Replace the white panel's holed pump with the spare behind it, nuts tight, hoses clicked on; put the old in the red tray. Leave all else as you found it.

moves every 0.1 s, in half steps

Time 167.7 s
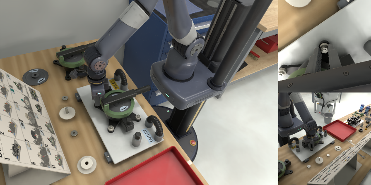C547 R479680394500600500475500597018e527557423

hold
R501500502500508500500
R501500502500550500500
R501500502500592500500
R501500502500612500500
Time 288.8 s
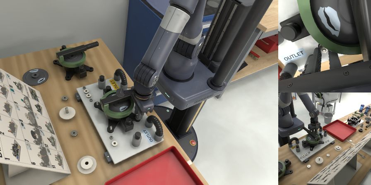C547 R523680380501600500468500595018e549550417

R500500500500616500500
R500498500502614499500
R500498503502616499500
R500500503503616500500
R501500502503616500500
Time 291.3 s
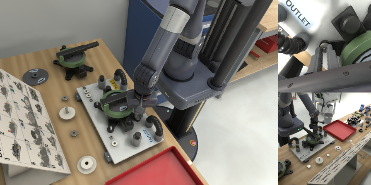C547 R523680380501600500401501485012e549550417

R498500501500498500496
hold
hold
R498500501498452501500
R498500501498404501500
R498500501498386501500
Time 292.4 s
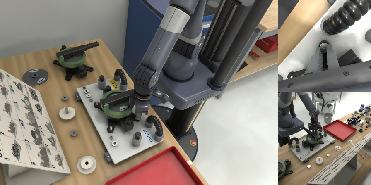C547 R523680380500600500513500401012e549550417

R500500503498384501500
R501500504498384501500
R501500504500384500500
R501500504500386500500
R501500504500386500500
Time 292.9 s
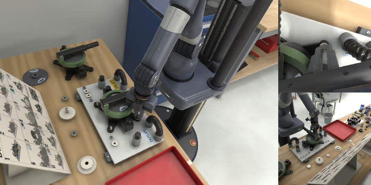C547 R523680380500600499594499466012e549550417

R499500506500384500500
R499500506500386500500
R499500506500384500500
R498500504500386503500
R498500504498386501500
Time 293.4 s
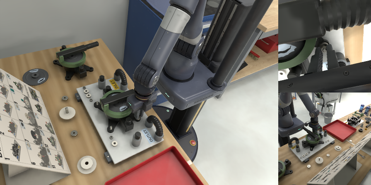C547 R524680380500600499573500568012e549550417

R498500504500384500500
R498500504500384500500
R498500504498384501500
R498500504498386501500
R497500503498388501500
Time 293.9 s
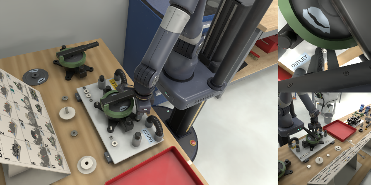C547 R524680380501600500474500596012e549550417

R497500503498394501510
R497500503498432501505
R500500503500486500500
R500498503500546500500
R498498501500592500500
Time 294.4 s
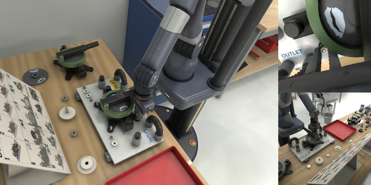C547 R523680380501600500450500587017e549550417

R500500500501612502500
R501500502501614502500
R501500502500614500500
R500498503500616500500
R500498503502614499500
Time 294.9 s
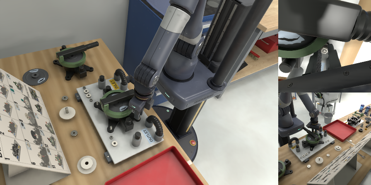C547 R523680380500600500561500579017e550549417

R501500502502614499500
R500500500500616500500
R498500501500616500500
R500500503500614500500
R501500502502614499500
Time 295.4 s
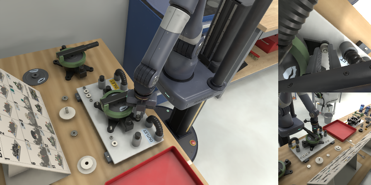C547 R523680380500600500598500482017e549550417

R501498502502616499500
R498498501500616500500
R498500501500616500500
R501500502500618500500
R501500502500618500500
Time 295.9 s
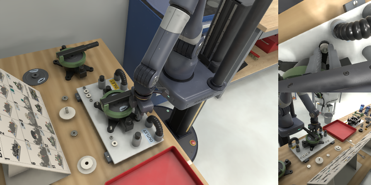C547 R523680380500600500529500404017e549550417

R500498503500614500500
R500498503502614499500
R501500502502614499500
R500500500500616500500
R498500501500614500500
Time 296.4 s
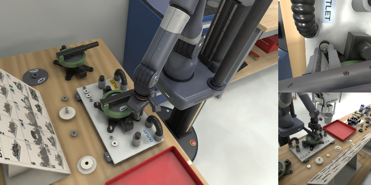C547 R523680380500600500437500422017e549550417

R500498503500616500500
R501498502500606500491
R501500502500568500500
hold
R498500501
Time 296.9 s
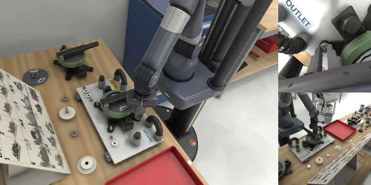C547 R523680380500600500401500485013e549550417

R498500501500492500500
R498500501500452500495
R498500501500408500500
R498500501498388501500
R500500500498384501500
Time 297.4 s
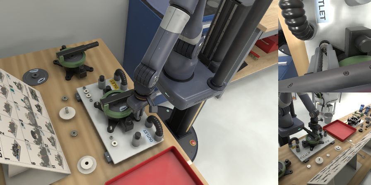C547 R523680380500600500433500426012e549550417

R501500502498386501500
R501500502500384500500
R501500502500386500500
R500500503499384498500
R501500504499386498500
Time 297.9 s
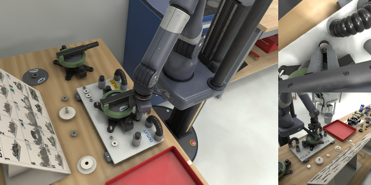C547 R523680380501600499535499406012e549550417

R501500504500386500500
R501500504500386500500
R501500504500382500500
R501500504498386501500
R499500506498384501500
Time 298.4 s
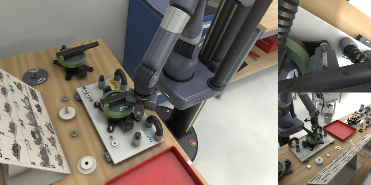C547 R523680379501600499597499477012e549550417

R499500506500386500500
R499500506501384502500
R499500506500386503500
R498500504500384500500
R498500504500386500500
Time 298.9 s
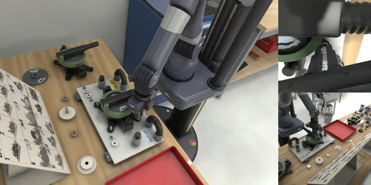C547 R524680380501600500558500582012e549550417

R498500504498384501500
R498500504498382501500
R498500504498384501500
R497500503498384501500
R497500503498392501510
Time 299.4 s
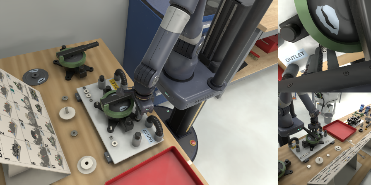C547 R524680380501600500463500593012e549550417

R497500503498432501505
hold
hold
hold
hold
R501498502500548500500
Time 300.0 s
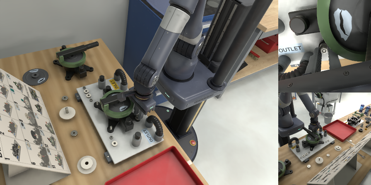C547 R523680380500600500438501578017e549550417

R501498502501596502500
R498500501503614500500
R498500501500614500500
R501498502500614500500
R501498502500616500500
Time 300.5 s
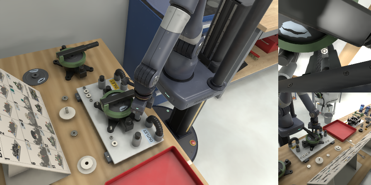C547 R523680380500600500543500590017e550549417

R500500500500616500500
R500500503500616500500
R500500503500614500500
R500498503502614499500
R501498502502616499500
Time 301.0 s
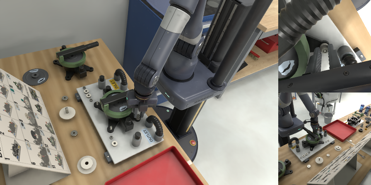C547 R523680380500600500600500504017e549550417

R500500500500616500500
R500500500500616500500
R500500503500616500500
R500500503500614500500
R500498503500616500500
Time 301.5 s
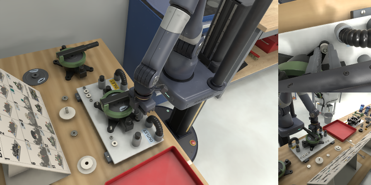C547 R523680380500600500559500419017e549550417

R501498502500618500500
R501500502500614500500
R500500500500614500500
R498500501500616500500
R500498503500614500500
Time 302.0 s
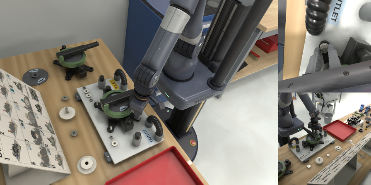C547 R523680380500600500445500416017e549550417

R500498503500616500500
R501500502500614500500
R501500502500608500491
R501500502500566500500
R498498501500524500500
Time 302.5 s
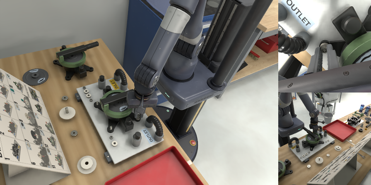C547 R523680380500600500401500483013e550550417

hold
R498498501500492500500
R498498501500450500496
R498498501500408500500
R498498501497390500500
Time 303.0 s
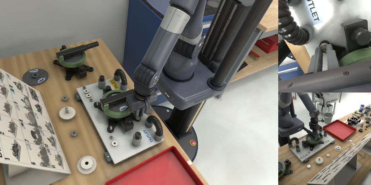C547 R523680380500600500419500442012e549550417

R500498503497386500500
R500498503500386500500
R500498503500384500500
R500498503500384500500
R500498503498384501500
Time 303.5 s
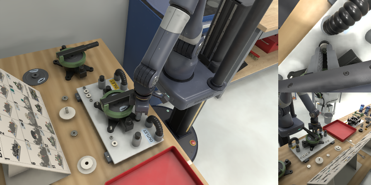C547 R523680380500600500513500401012e549550417

R500498503498384501500
R500498503500384500500
R500498503500386500500
R501498504500386500500
R501498504500386500500
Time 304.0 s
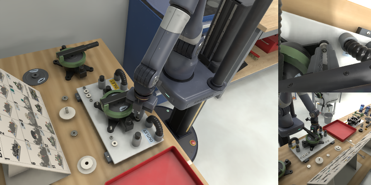C547 R523680380500600500594500466012e549550417

R501498504500384500500
R498498504498386501500
R498498504498384501500
R498498504500384500500
R498498504501386502500
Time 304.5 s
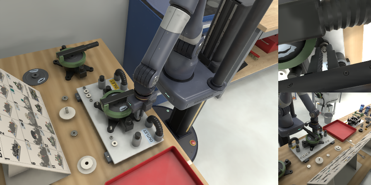C547 R524680380501600500573499568012e549550417

R498498504498384501500
R498498504498386501500
R498498504498384501500
R498498504498384501500
R497498503498386501500
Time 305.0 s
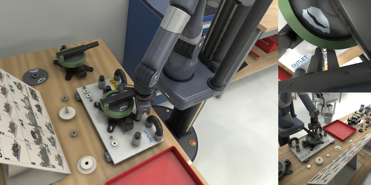C547 R524680380501600500484500599012e549549417

R497498503498394501510
R497498503498432501505
hold
R501500502501496502500
R501500502501508502500
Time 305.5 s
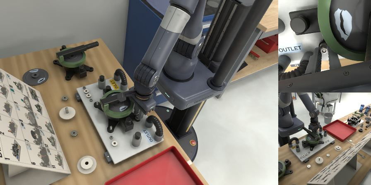C547 R523680380500600500438500578017e550549417

R501500502500550500500
R500498503500592500500
R500498503500610500500
R500500500500616500500
R500500500500614500500
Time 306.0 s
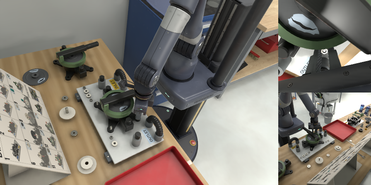C547 R523680380500600500523500597017e550549417

R501500502500616500500
R500498503502614499500
R500498503502614499500
R498500501500616500500
R501500502500616500500
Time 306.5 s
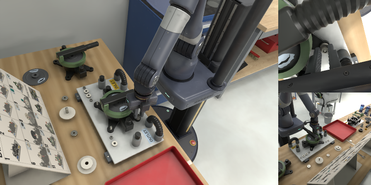C547 R523680380500600500597500525017e550550417

R501500502500616500500
R501498502500616500500
R500498503500616500500
R500498503502616499500
R498500501502614499500
